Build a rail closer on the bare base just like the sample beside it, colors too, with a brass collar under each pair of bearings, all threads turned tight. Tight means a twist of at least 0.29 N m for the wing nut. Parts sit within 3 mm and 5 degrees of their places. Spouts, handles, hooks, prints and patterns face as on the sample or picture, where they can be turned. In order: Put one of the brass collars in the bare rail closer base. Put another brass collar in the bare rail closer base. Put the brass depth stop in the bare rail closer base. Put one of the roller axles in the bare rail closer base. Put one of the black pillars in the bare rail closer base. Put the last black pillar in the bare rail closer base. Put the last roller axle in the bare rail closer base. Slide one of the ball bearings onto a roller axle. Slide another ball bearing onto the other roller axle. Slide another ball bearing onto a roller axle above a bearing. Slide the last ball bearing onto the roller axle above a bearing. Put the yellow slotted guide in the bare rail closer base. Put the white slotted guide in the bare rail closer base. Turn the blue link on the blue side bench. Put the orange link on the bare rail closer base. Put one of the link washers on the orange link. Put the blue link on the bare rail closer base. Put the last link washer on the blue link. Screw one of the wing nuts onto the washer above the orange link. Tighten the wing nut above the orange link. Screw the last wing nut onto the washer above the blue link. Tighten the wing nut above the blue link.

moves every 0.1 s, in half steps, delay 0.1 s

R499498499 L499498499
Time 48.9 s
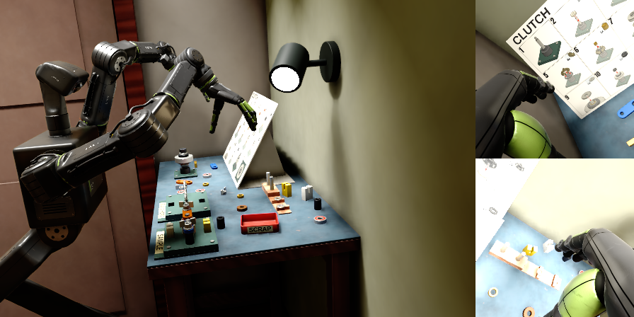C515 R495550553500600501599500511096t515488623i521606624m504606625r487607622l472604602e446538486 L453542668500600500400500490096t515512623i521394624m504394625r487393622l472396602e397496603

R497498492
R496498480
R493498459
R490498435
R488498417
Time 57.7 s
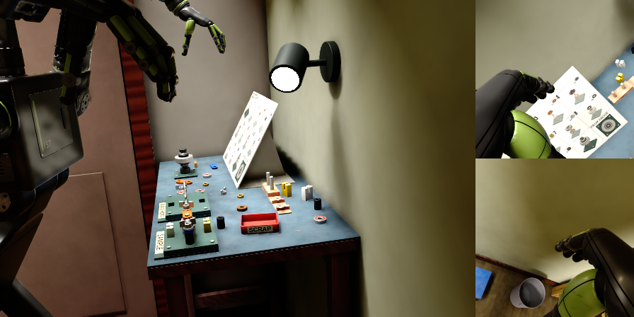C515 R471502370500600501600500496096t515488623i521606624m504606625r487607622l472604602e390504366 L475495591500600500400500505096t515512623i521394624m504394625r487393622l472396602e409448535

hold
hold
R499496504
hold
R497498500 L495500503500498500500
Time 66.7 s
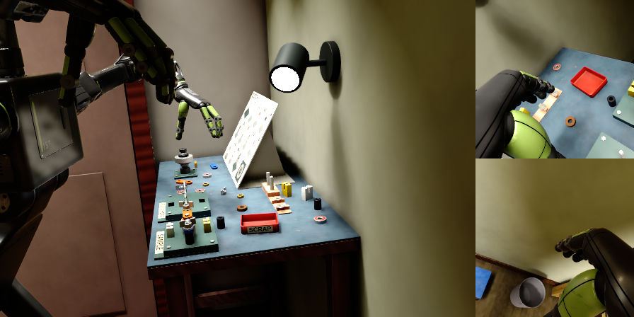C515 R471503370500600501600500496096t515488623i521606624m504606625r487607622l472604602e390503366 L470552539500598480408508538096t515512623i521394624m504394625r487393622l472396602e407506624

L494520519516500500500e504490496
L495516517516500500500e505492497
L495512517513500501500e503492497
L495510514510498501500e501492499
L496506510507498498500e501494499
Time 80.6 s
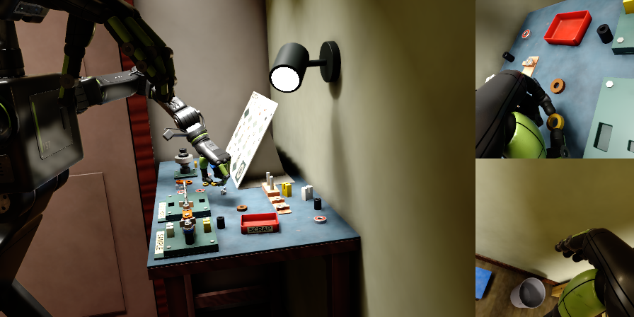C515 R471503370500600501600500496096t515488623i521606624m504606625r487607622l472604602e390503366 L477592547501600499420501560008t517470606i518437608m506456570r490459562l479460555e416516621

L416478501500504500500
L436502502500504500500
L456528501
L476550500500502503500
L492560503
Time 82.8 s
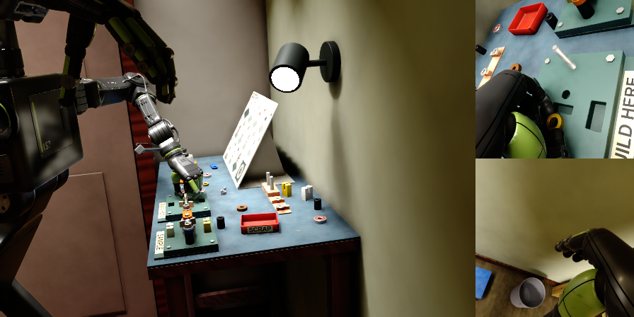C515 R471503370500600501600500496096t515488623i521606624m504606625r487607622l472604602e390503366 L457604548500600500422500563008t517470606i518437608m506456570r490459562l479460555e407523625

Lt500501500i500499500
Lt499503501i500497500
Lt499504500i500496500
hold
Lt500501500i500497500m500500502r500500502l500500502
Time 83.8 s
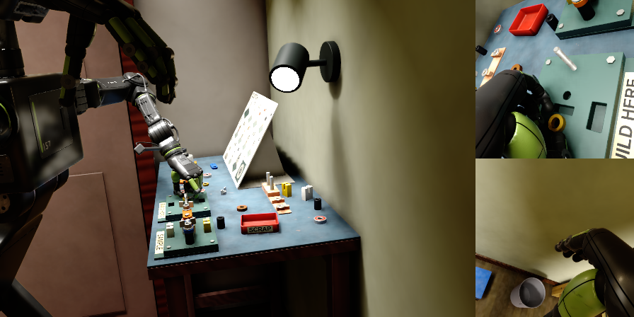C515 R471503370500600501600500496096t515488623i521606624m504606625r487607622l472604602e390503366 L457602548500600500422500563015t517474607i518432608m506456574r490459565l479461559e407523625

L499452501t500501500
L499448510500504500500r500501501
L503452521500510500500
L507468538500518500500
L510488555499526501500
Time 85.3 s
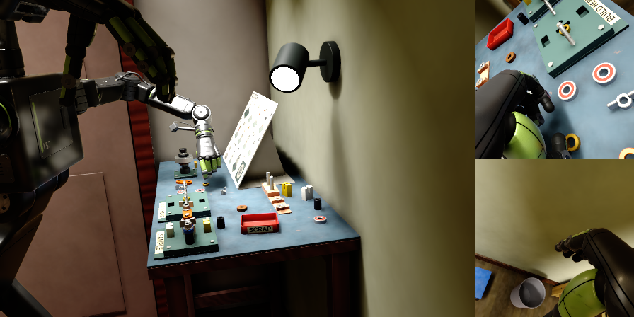C515 R471503370500600501600500496096t515488623i521606624m504606625r487607622l472604602e390503366 L468601591500600499482501598016t517475607i518431608m506456574r490460566l479461559e400521628

L501510517
hold
L499498501500502500500
hold
L500498500500500500500
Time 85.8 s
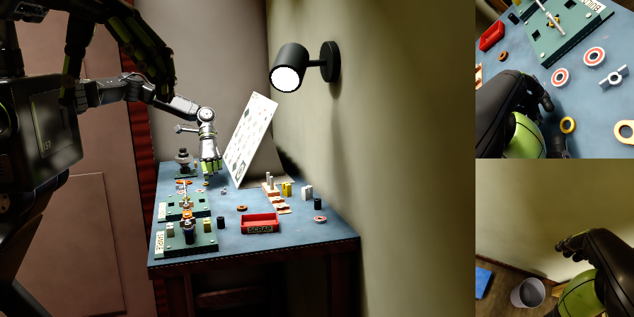C515 R471503370500600501600500496096t515488623i521606624m504606625r487607622l472604602e390503366 L469603595500600500489500599016t517475607i518431608m506456574r490460566l479461559e403522627

L499500499
L496502499
L493506499
L492514501
L492522501
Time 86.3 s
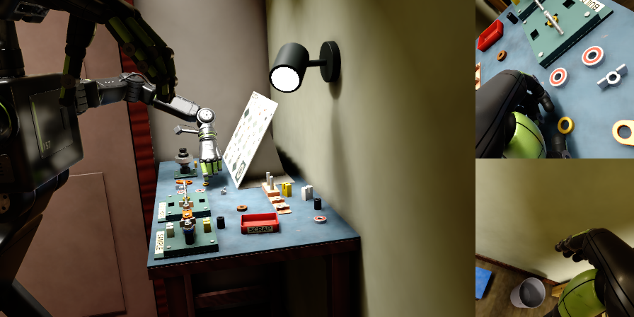C515 R471503370500600501600500496096t515488623i521606624m504606625r487607622l472604602e390503366 L468604594500600500489500599016t517475607i518431608m506456574r490460566l479461559e403522627

L494522500
L497518500
L497510500
hold
L499500501i499499500
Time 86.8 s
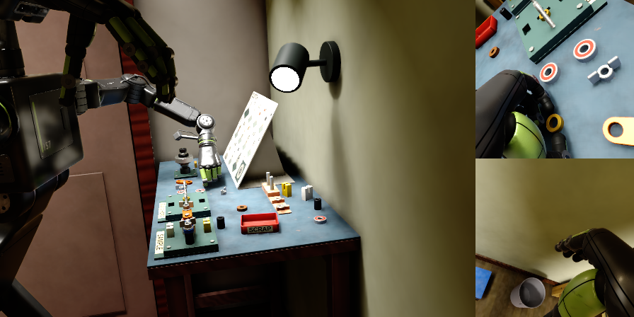C515 R471503370500600501600500496096t515488623i521606624m504606625r487607622l472604602e390503366 L467609594500600500489500599016t517475607i518432608m506456574r490460566l479461559e404524626

hold
Li499499500
hold
L500502500t500496500i500503500
Lt500495500i500505500
hold
Li500505500
Lt500498500i500504500
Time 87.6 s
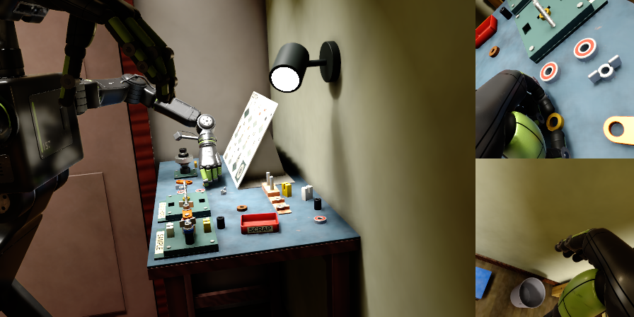C515 R471503370500600501600500496096t515488623i521606624m504606625r487607622l472604602e390503366 L468609594500600500489500599010t517471606i518435607m506456574r490460566l479461559e405524626

Li500504500
L497502500t500501500i500501500r500500499
Lt500501499m500500498r500499498l500500498
Lt500499499i500502499m500500497r500500497
Lt500498500i500502500m500500497l501500498
Lm500500498r500500498l501499498
hold
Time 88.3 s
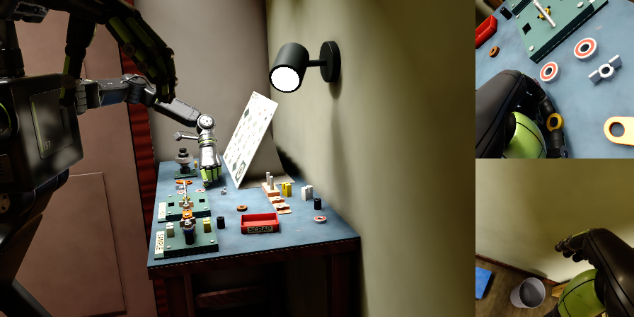C515 R471503370500600501600500496096t515488623i521606624m504606625r487607622l472604602e390503366 L468609594500600500489500599008t517471606i518438607m506456571r491460563l479461557e405524626

hold
L497490500
L496480499
L496468486500494500500
L492458469500488500500m500500499r499499499
L488456447501478499500
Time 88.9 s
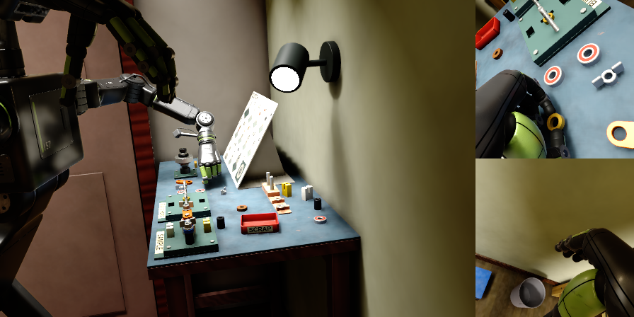C515 R471503370500600501600500496096t515488623i521606624m504606625r487607622l472604602e390503366 L468606593500600500487500599008t517470607i518438608m506456570r491460562l479460556e403523627

L486460429501470501500
L486464416500466500500
L486468410500464500500
L485470409500464500500
L483470410500462500500
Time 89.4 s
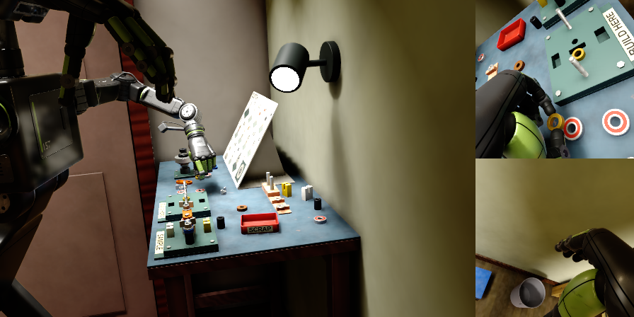C515 R471503370500600501600500496096t515488623i521606624m504606625r487607622l472604602e390503366 L464596574500600500461500592008t517470607i518438608m506456569r490459562l479460556e395522629

L483470413499462499500
L485472417499464499500e531490495
L487476419500466500500e547488486
L487482421500466500500e563488481
L489502437500470500500
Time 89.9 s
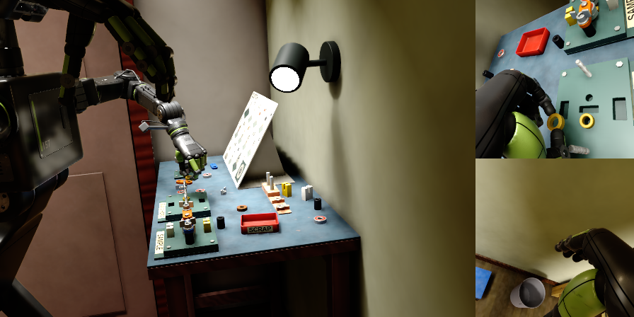C515 R471503370500600501600500496096t515488623i521606624m504606625r487607622l472604602e390503366 L460588549500600500434500575008t517470607i518438608m506456569r490459562l479460556e401520627

L493520454499478499500
L494544473497488500500
L497560492
L499558501500498500500
L497544503
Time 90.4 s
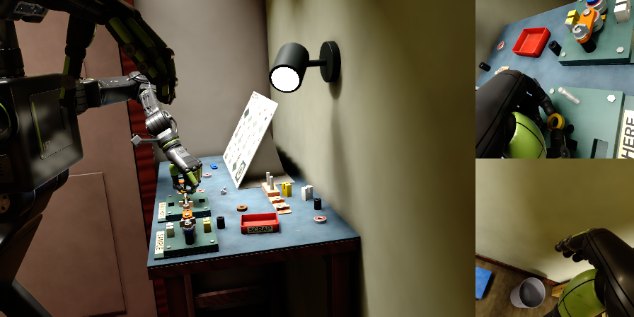C515 R471503370500600501600500496096t515488623i521606624m504606625r487607622l472604602e390503366 L458596538500600499423500563008t517470607i518438608m506456569r490459562l479460556e414523622

L497524503
hold
hold
hold
L501498501
L504500501
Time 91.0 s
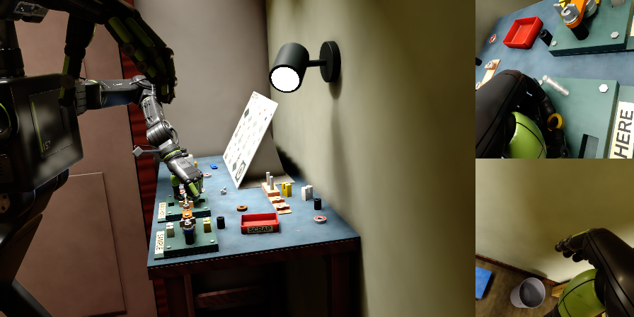C515 R471503370500600501600500496096t515488623i521606624m504606625r487607622l472604602e390503366 L458603538500600500422500563008t517470607i518438608m506456569r490459562l479460556e416526621

L501502501
L499506501
hold
hold
hold
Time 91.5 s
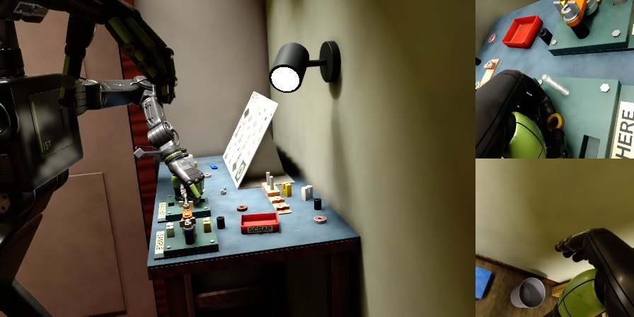C515 R471503370500600501600500496096t515488623i521606624m504606625r487607622l472604602e390503366 L459604538500600500422500563008t517470607i518438608m506456569r490459562l479460556e416526621

Li500501500
Lt500501500i500499500
Lt500503501i500497500
L499500501t499505500i499495500
hold
Lt500503500
Lt501500500
hold
L499494501t500499500i500498501
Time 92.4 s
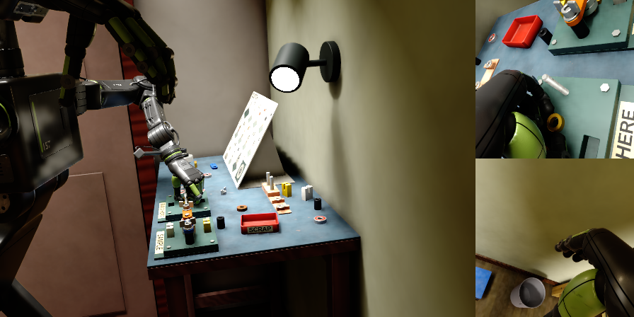C515 R471503370500600501600500496096t515488623i521606624m504606625r487607622l472604602e390503366 L459604538500600500422500563015t517475607i517434607m506456569r490459562l479460556e416526621

L499486501
L501472501500496500500m500500501r500500501l500500501
L503458503501494501500m500500503r500500502l500500502
L510444504503488503500m500500504e504470501
L517434502503482503500r500500502
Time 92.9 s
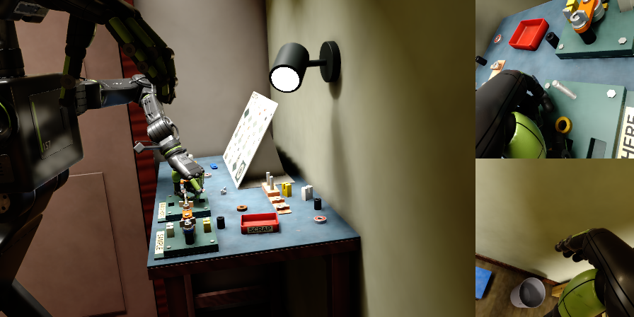C515 R471503370500600501600500496096t515488623i521606624m504606625r487607622l472604602e390503366 L460598538499600500421499561015t517474607i517432608m506456570r490459563l479460557e415524622

L523434501504478504500m500500502r500500502l500501501
L523438504503478505500
L520448504503480505500m500500501r500501501l500501501
L516460503503484503500
L509476502l501500501
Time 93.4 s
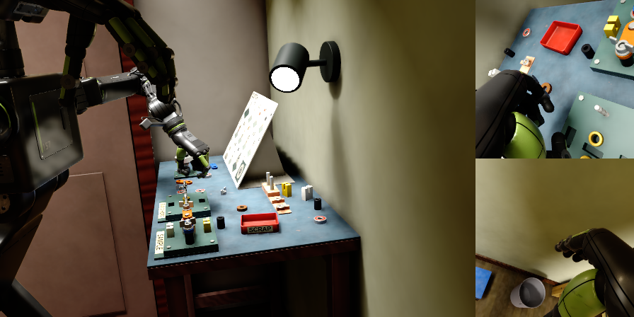C515 R471503370500600501600500496096t515488623i521606624m504606625r487607622l472604602e390503366 L465582539495600503411494545015t517475607i517432608m506457574r490459565l478461559e419517620

hold
L499498501500500500500
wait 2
Lt500501503i499497504
Lt501509511i498488513
Lt502523517i497474516
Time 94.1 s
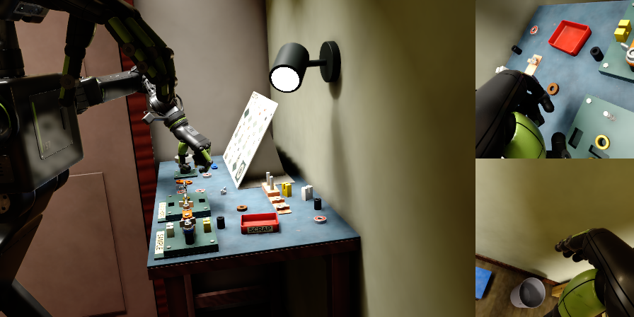C515 R471503370500600501600500496096t515488623i521606624m504606625r487607622l472604602e390503366 L467579539494600503409493542016t517475607i517431609m506456574r490460566l479461559e420515619

Lt499531513i499472511
Lt497528505i500478502
Li501489498
hold
hold
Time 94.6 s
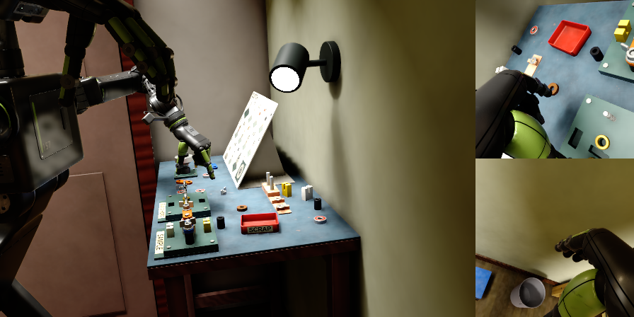C515 R471503370500600501600500496096t515488623i521606624m504606625r487607622l472604602e390503366 L467579539494600503409493542069t515511624i515396624m506456574r490460566l479461559e420515619

Li500499500
hold
hold
L498498514501492501500t500486501i500516502
L498498533503484503500t500484501i500518502
L498498557506474502500t500486501i500515501
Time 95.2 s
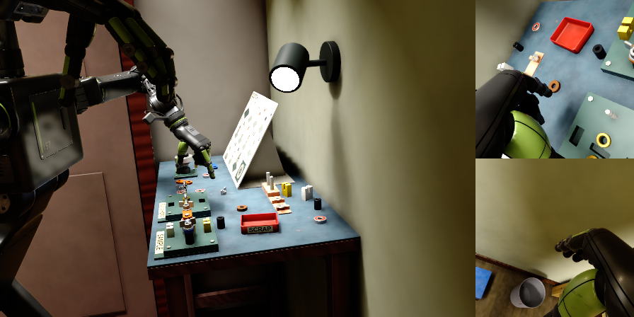C515 R471503370500600501600500496096t515488623i521606624m504606625r487607622l472604602e390503366 L467579541493600504408492538059t515504624i515403625m506456574r490460566l479461559e419515619

L500498578509464505500t500488500i500511500e463494521
L500496594512456505500t500486500i500511500
L499496603513450506500t500487500i500511500
L498500608513446506500t500498500i500501500
L495498608512446505500t500498500i500503500m500500498r500499498l500500499
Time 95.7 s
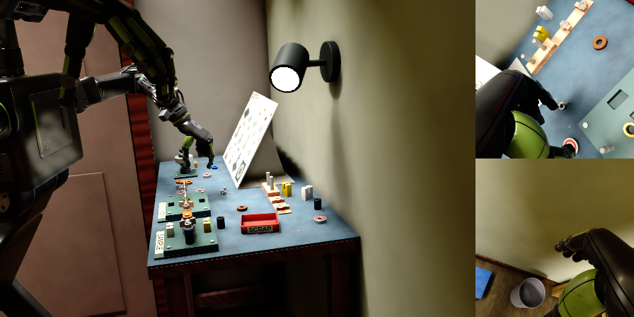C515 R471503370500600501600500496096t515488623i521606624m504606625r487607622l472604602e390503366 L467579565486599509401486499029t515484624i515423626m506456574r490460566l479461559e409516624

L492498605513446503500t500498500i500504500m500500501r500500501l500501500
L489498605513446503500m500500501r500500501l500500501
L489498605513446503500t500499500i500502500m500500501r500500501l500500501
L488496604513446503500t500496499i500504499m500500498r500500499l500499499
L486496603511446502500t500498500i500501500m500500499r500499500l501500500
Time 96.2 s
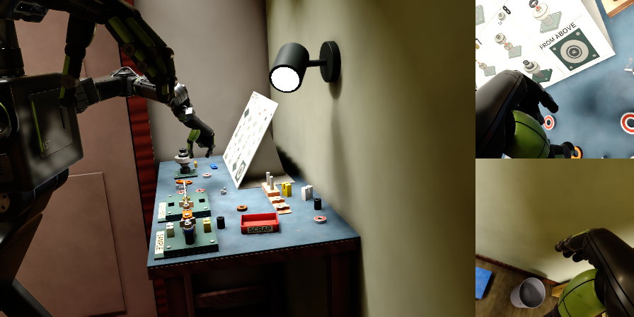C515 R471503370500600501600500496096t515488623i521606624m504606625r487607622l472604602e390503366 L465579594477597510415485449026t515483624i515426626m506457574r490460566l478461560e398518628

L485498602510446501500t500497500i500504500m500500499r500500499l501500499
L482498602509446502500t500500501i500498500m500500501r500500501l500500501
L481498600509446502500
L479498599510446501500t500501500
L478496598510446501500
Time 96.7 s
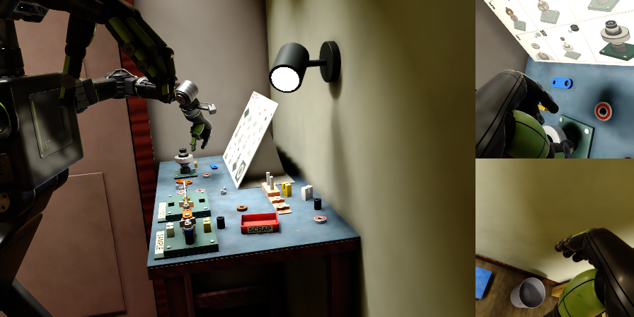C515 R471503370500600501600500496096t515488623i521606624m504606625r487607622l472604602e390503366 L460579621472596504452489413024t515480625i515426625m506457574r490460566l478461560e392520629

L476496596510446501500
L472498595508446499500
L470500591507448498500
L471504584507452498500
L477520568507460498500
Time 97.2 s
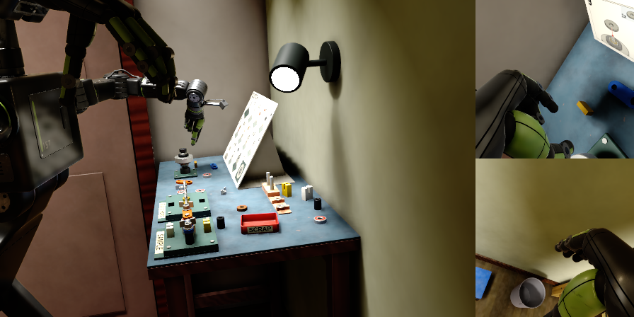C515 R471503370500600501600500496096t515488623i521606624m504606625r487607622l472604602e390503366 L454579647472596496501496400024t515481625i515426625m506457574r490460567l478461560e391520630

L483536546504472498500
L489552525504486498500
L495560509504494498500
L499552501504498498500
Re501500501 L499538499e510498498
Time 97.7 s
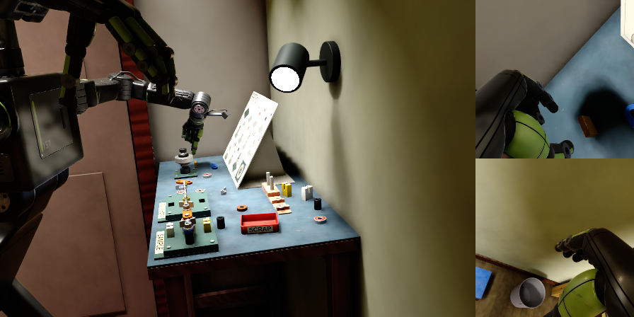C515 R471503370500600501600500496096t515488623i521606624m504606625r487607622l472604602e390503366 L451592656474596494520499402025t515481625i515426625m506457574r490460567l478461560e394521629

L499518499e506494500
L499502499
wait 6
L499498499
hold
hold
L500502500
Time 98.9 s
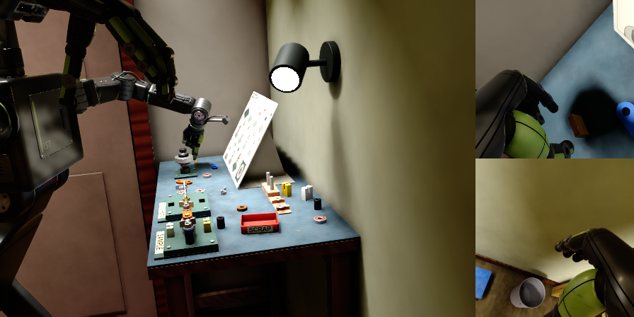C515 R471503370500600501600500496096t515488623i521606624m504606625r487607622l472604602e390503366 L451595656474597495520500402025t515481625i515426625m506457574r490460567l478461560e396521629

L501508501
L501518501
L501524501500502497500
L500524500
L497518500
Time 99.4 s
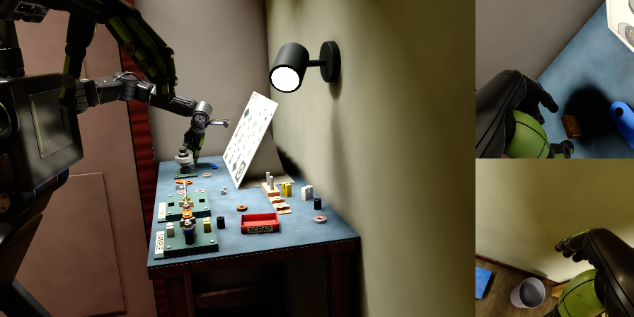C515 R471503370500600501600500496096t515488623i521606624m504606625r487607622l472604602e390503366 L452599656475597495519500402025t515481625i515426625m506457574r490460567l478461560e398522628

L497508500500500500500
L497502500
hold
Lt500494500i500504500
hold
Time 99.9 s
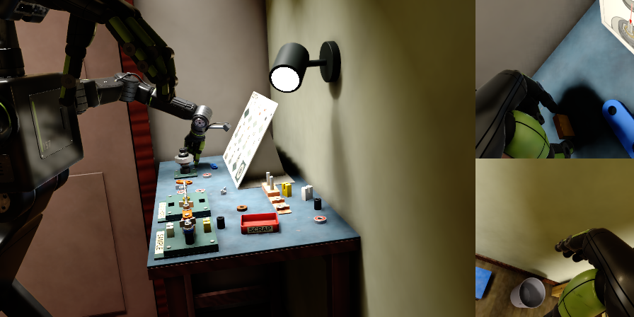C515 R471503370500600501600500496096t515488623i521606624m504606625r487607622l472604602e390503366 L452602656475597495519500402025t515481625i515426625m506457574r490460567l478461560e398522628

Li500504500
Lt500495500i500504500
Lt500496500i500504500
Lt500498500i500504500
Lt500497499i500503499r500500499l501500499
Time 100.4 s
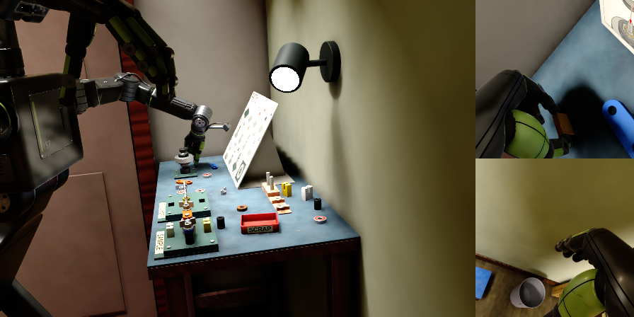C515 R471503370500600501600500496096t515488623i521606624m504606625r487607622l472604602e390503366 L452602656475597495519500402015t515474625i515430626m506457574r490460567l478461560e398522628

Lt500493498i500507498m500500497r500500497l501500497
hold
Lt501492498i501507499m500500497r500500497l501500497
Lm500500497r500500497l500500497
Lt500493499m500500497r500500497
Lm500500497r500500497l500500498
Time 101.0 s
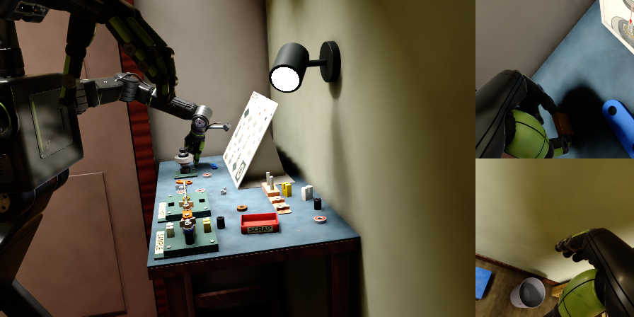C515 R471503370500600501600500496096t515488623i521606624m504606625r487607622l472604602e390503366 L452602656475597495519500402014t515473624i515431625m506456570r490460562l479461556e398522628

L499496499m500500497r500500497l500499498
L500490497
L504480493500504500500m500500497r500499498l500499498
L514472481500512500500
L526468464500520500500
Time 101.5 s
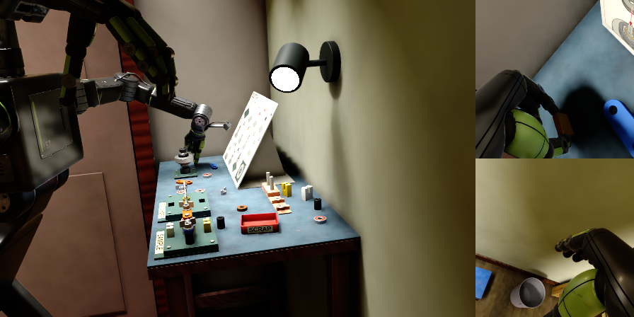C515 R471503370500600501600500496096t515488623i521606624m504606625r487607622l472604602e390503366 L452600656475597495518500402014t515473625i515431625m507456566r490460559l478460553e398522628

L539470447500530500500m500499500r499498499
L547476432500538500500
L546478424500540500500
L542478420499542499500
Re500502500 L533478414499542499500e514490496
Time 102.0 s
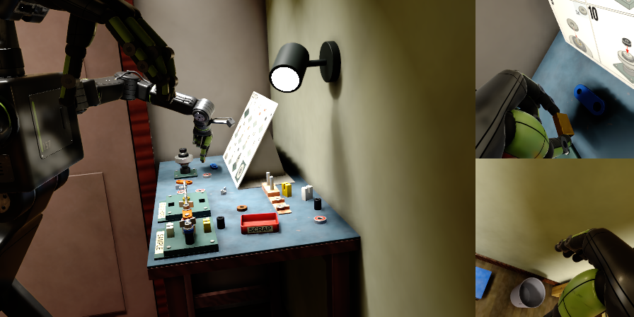C515 R471503370500600501600500496096t515488623i521606624m504606625r487607622l472604602e390503366 L463594641474597503489500401015t515473625i515431625m506455565r490458557l478459552e400521628

L524478409499542499500e512488495
L520478405500542500500
L515480404500540500500
L512480401499540499500
L505480401500540500500
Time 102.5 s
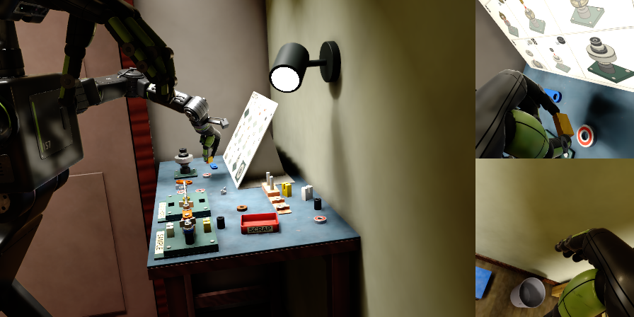C515 R471503370500600501600500496096t515488623i521606624m504606625r487607622l472604602e390503366 L470588616478597513451500413015t515473625i515431625m506455565r490458557l478459552e405519626

L498480397499540501500e528488490
L492480394497540500500e536486484
L488480393499540499500e539488481
L485482393500538500500e545488479
L481482395499536501500e552488469
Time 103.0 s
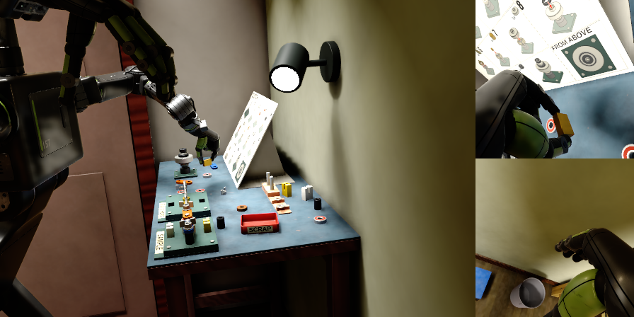C515 R471502370500600501600500496096t515488623i521606624m504606625r487607622l472604602e390503366 L470583587485597520422500438015t515473625i515431625m506455565r490458557l478459552e413516622

L478480395497536500500e553482467
L473484398500534500500
L467482399500532500500
L466490403499530501500
L469496411497528500500e560490441
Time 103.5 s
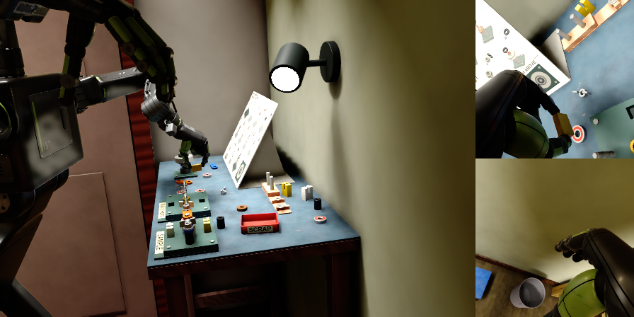C515 R471503370500600501600500496096t515488623i521606624m504606625r487607622l472604602e390503366 L463579559492597524406500467015t515473625i515431625m506455565r490458557l478459552e429512612

L473514431497522500500
L480532453500514500500
L490552478500508500500
L495562493
L497556500
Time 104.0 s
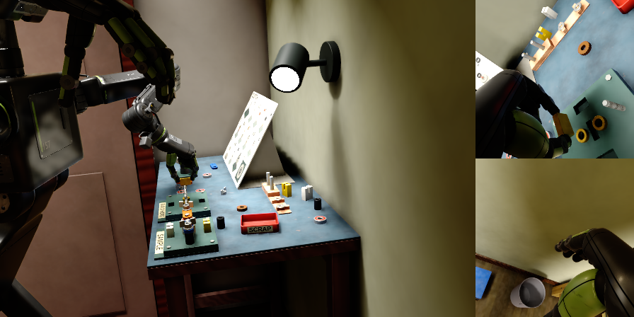C515 R471503370500600501600500496096t515488623i521606624m504606625r487607622l472604602e390503366 L458585542496597525401500484015t515473625i515431625m506455565r490458557l478459552e442515599

L499540501
L499520501
hold
hold
hold
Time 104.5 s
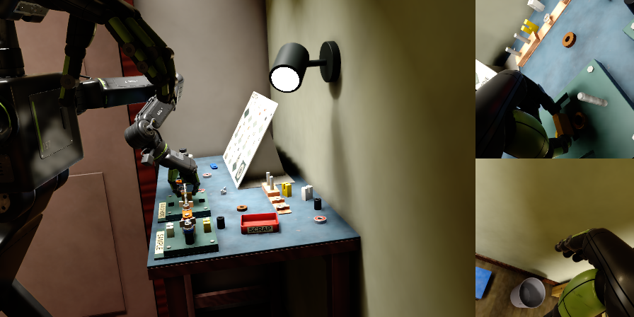C515 R471503370500600501600500496096t515488623i521606624m504606625r487607622l472604602e390503366 L458595541496597525401500484015t515473625i515431625m506455565r490458557l478459552e443522598

hold
hold
L499498504
hold
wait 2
L497502503
